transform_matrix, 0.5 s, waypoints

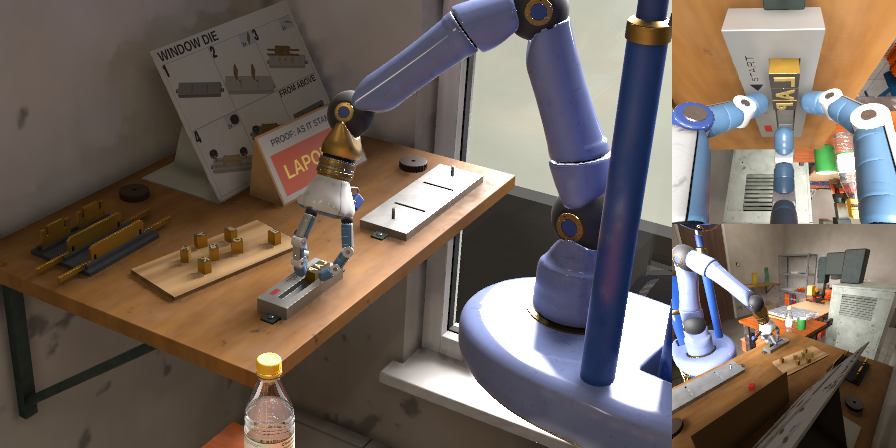R 379 300 42, -4 43 -90, -91 36 22, 30, tips 0 -23 146, 21 12 146, -19 11 146. Base. Camera -629 1480 911, 56 -69 -45, -77 -64 2
matrix: -0.422 -0.906 -0.043 0.379 -0.824 0.363 0.434 0.300 -0.377 0.219 -0.900 0.042; gripper: 0.030; thumb: 0.000 -0.023 0.146; index: 0.021 0.012 0.146; middle: -0.019 0.011 0.146
base: 0.000 0.000 0.000

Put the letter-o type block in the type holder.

matrix: -0.403 -0.913 -0.060 0.385 -0.839 0.343 0.423 0.300 -0.366 0.220 -0.904 0.063; gripper: 0.034; thumb: 0.000 -0.024 0.147; index: 0.021 0.013 0.147; middle: -0.021 0.012 0.146
